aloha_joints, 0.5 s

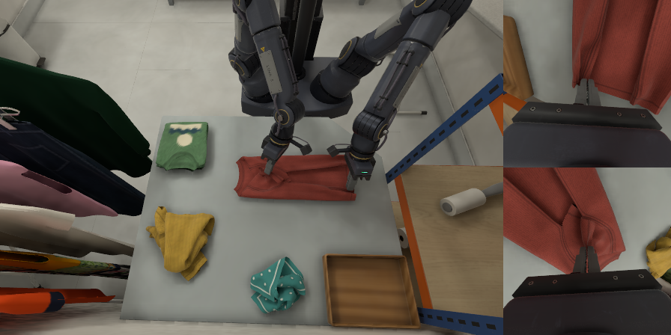R joints -48 32 -28 111 -40 39 -8, 470 -117 35, 36 -21 -91, 79 -45 42, 3. L joints -15 28 -2 108 -48 32 -41, 519 146 32, 42 1 -91, -91 -1 -42, 2. Torso joints 385. Base. Camera 830 -150 817, -42 -3 -91, -3 100 -2
[-0.264, 0.488, -0.035, 1.887, -0.840, 0.558, -0.718, 0.01, -0.831, 0.565, -0.485, 1.941, -0.691, 0.672, -0.141, 0.03, 0.385, 0.000, 0.000, 0.000]

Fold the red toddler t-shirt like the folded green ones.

[-0.273, 0.480, -0.045, 1.913, -0.854, 0.545, -0.698, 0.01, -0.831, 0.566, -0.485, 1.941, -0.691, 0.672, -0.140, 0.00, 0.385, 0.000, 0.000, 0.000]
